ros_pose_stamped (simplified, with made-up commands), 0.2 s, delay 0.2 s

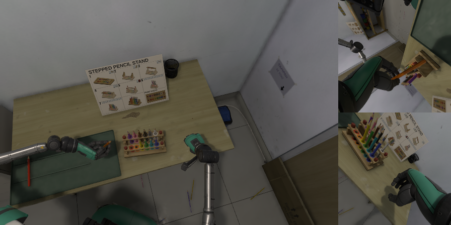R 607 -219 899, 10 -7 -99, 62 78 1, 24, tips 15 27 124, 21 66 125, 4 66 126, -13 67 122, -28 69 110. L 457 152 952, 81 -42 -41, 56 76 33, 5, tips 15 -36 124, 24 -57 125, 7 -57 126, -10 -43 56, -22 -42 51. Base. Camera 271 -228 1937, 41 16 -90, 37 -93 1
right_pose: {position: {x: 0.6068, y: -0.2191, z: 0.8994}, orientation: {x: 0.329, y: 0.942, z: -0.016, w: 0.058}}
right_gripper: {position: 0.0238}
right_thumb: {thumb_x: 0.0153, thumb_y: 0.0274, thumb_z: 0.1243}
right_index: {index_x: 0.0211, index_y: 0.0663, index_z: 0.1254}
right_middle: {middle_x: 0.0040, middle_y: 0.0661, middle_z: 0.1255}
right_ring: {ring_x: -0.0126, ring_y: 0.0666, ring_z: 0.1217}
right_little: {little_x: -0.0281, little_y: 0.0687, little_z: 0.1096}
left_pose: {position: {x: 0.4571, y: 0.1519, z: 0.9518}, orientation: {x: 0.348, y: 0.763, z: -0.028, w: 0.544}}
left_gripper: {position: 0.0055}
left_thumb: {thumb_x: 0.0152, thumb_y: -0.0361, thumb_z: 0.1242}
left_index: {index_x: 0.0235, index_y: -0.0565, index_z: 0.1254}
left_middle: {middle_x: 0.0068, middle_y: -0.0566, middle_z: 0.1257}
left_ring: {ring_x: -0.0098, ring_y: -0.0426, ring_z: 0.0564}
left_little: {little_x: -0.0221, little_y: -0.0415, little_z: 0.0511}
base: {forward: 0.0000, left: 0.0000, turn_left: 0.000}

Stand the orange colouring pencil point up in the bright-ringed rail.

right_pose: {position: {x: 0.6068, y: -0.2191, z: 0.8995}, orientation: {x: 0.329, y: 0.942, z: -0.016, w: 0.058}}
right_gripper: {position: 0.0240}
right_thumb: {thumb_x: 0.0156, thumb_y: 0.0275, thumb_z: 0.1242}
right_index: {index_x: 0.0212, index_y: 0.0664, index_z: 0.1254}
right_ring: {ring_x: -0.0125, ring_y: 0.0658, ring_z: 0.1218}
right_little: {little_x: -0.0280, little_y: 0.0688, little_z: 0.1096}
left_pose: {position: {x: 0.5071, y: 0.0784, z: 0.9557}, orientation: {x: 0.126, y: 0.750, z: -0.034, w: 0.649}}
left_gripper: {position: 0.0000}
left_thumb: {thumb_x: 0.0172, thumb_y: -0.0451, thumb_z: 0.1222}
left_index: {index_x: 0.0226, index_y: -0.0518, index_z: 0.1246}
left_middle: {middle_x: 0.0064, middle_y: -0.0519, middle_z: 0.1237}
left_ring: {ring_x: -0.0099, ring_y: -0.0420, ring_z: 0.0566}
left_little: {little_x: -0.0216, little_y: -0.0416, little_z: 0.0518}
